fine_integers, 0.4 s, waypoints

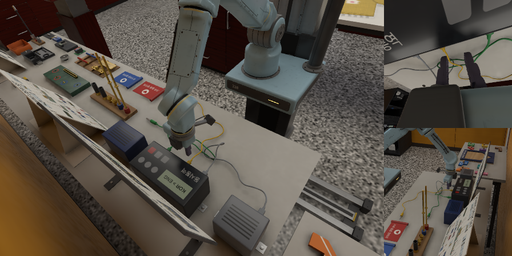R 605 45 847, 0 0 -100, -10 -100 0, 28. Base. Camera 868 370 1402, -46 -50 -74, -65 76 -11
60504,4489,84666,31377,-1537,64,2841,0,0,0

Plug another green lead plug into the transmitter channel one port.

57898,-4774,85768,29742,-9999,-75,2841,3,-19,1
